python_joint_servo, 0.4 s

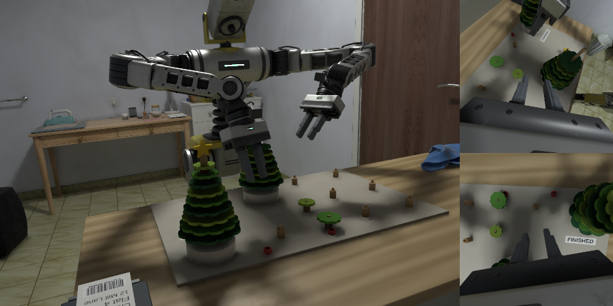R joints 91 36 -103 91 -104 62 45, 549 -142 137, 34 9 -94, 26 -97 0, 29. L joints 92 48 -102 108 -74 37 -26, 462 56 196, 18 -68 -71, -97 -26 0, 30. Torso joints 423. Base. Camera 1219 -460 377, -91 34 -24, 37 93 -6
right.servo_j([1.581, 0.626, -1.794, 1.592, -1.822, 1.088, 0.791])
right.gripper.move(0.029)
left.servo_j([1.600, 0.843, -1.785, 1.878, -1.286, 0.640, -0.462])
left.gripper.move(0.030)
torso.move(0.423)
base.move(0.000, 0.000, 0.000)

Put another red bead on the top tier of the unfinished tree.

right.servo_j([1.543, 0.496, -1.847, 1.418, -1.994, 1.113, 1.099])
left.servo_j([1.600, 0.843, -1.784, 1.877, -1.284, 0.641, -0.463])
